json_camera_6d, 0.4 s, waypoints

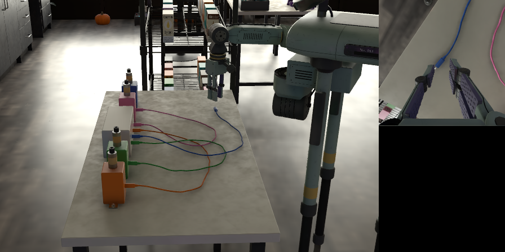R 107 -125 2082, -1 91 42, -73 28 -62, 30. Base. Camera 793, 0 -92 -40
{"arm": {"position": [0.107, -0.125, 2.082], "rotation": [0.682, 0.313, -0.661, -0.732, 0.275, -0.624], "gripper": 0.030}, "base": [0.000, 0.000, 0.000]}

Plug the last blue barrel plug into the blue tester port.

{"arm": {"position": [0.107, -0.125, 2.079], "rotation": [0.299, 0.403, -0.865, -0.954, 0.123, -0.272], "gripper": 0.030}, "base": [0.000, 0.000, 0.000]}
